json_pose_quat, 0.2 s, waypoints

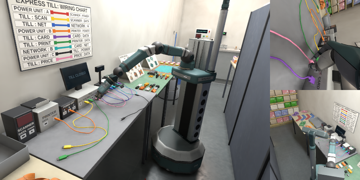R 856 -17 848, 28 -40 -87, 85 53 3, 7, tips 15 28 125, 16 55 126, 6 44 66. Base. Camera 1170 1051 1343, -46 -81 -36, -88 48 5
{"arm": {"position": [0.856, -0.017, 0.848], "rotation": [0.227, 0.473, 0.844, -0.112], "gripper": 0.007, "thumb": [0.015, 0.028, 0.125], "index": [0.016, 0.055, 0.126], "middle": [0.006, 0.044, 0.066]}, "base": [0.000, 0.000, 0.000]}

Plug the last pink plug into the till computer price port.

{"arm": {"position": [0.854, -0.016, 0.863], "rotation": [0.225, 0.473, 0.845, -0.112], "gripper": 0.000, "thumb": [0.015, 0.036, 0.123], "index": [0.017, 0.048, 0.124], "middle": [0.006, 0.044, 0.065]}}
